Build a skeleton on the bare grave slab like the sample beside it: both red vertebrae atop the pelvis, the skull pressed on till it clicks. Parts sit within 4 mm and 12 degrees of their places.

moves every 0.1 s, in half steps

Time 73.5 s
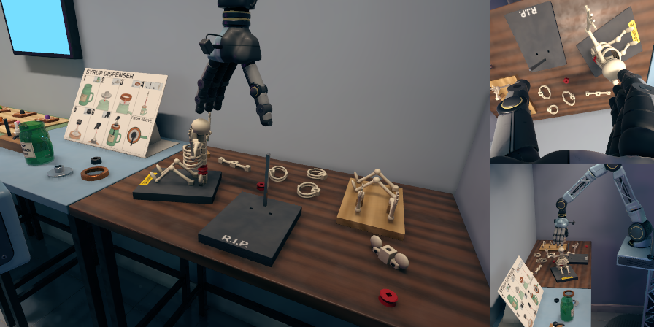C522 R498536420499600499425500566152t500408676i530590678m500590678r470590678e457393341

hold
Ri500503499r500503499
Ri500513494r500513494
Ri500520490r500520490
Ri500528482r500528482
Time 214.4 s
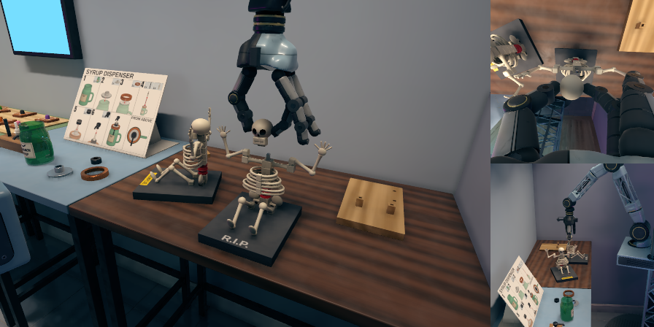C522 R514539399499600499590500456039t500467676i530603674m500529677r470596676e448391345

R503510492
hold
R500500500
hold
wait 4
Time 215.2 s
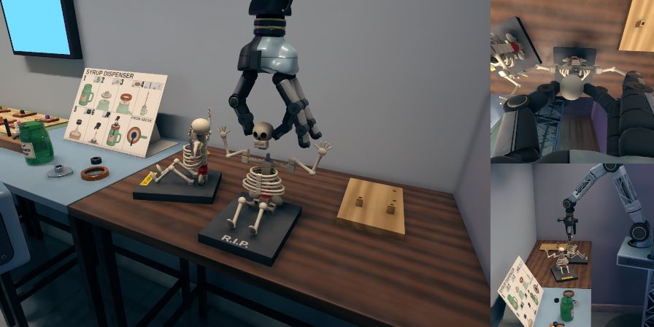C522 R514540398499600499590500455039t500467676i530603674m500529677r470596676e448391346

R511502506
R521504511502500499500
R519510510
R510512505
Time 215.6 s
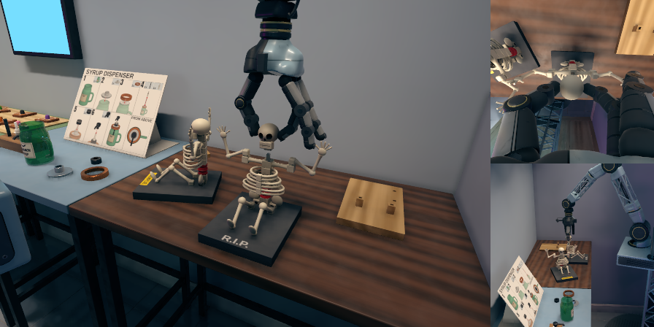C522 R517541400500600500590500456039t500467676i530603674m500529677r470596676e450393347

R503514501
R502514499
R499512498
R499508498
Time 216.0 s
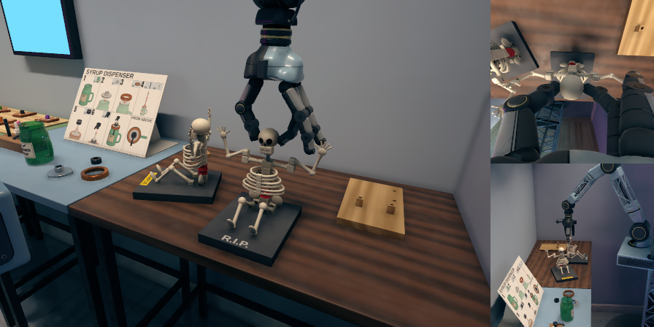C522 R517544400500600500590500456039t500467676i530603674m500529677r470596676e452394349

R500506500t500521493m500473491r500499501
hold
hold
hold
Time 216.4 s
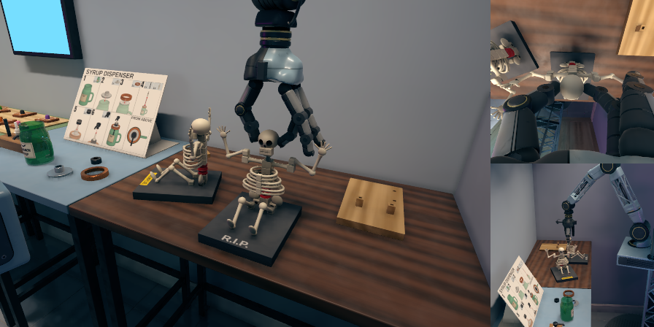C522 R517545400500600500590500455039t500467675i530603674m500529677r470595676e452394349

R502506499
R502510499
R502512499
R500510500
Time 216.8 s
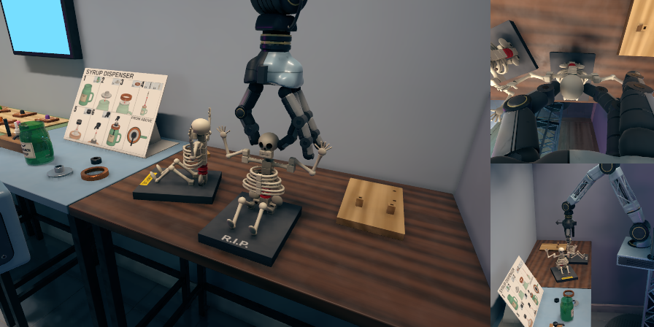C522 R517547400499600500590500456039t500467675i530603674m500529677r470595677e453395350

hold
hold
Rt500515496i500504498m500478494
Rt500505499i500502499m500492499
Rt500499500i500499500m500499500
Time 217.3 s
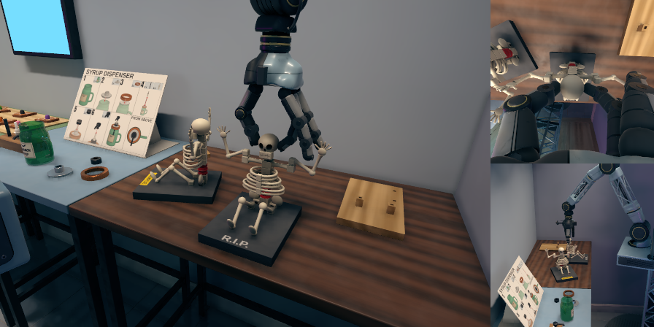C522 R517547400499600500590500455040t500467675i530605672m500530678r470595677e453395350

Ri500498501m500500499
R500502500t500499500m500500499
Rt500499500i500497502m500500499
Rt500497500i500501500m500503500r500504498
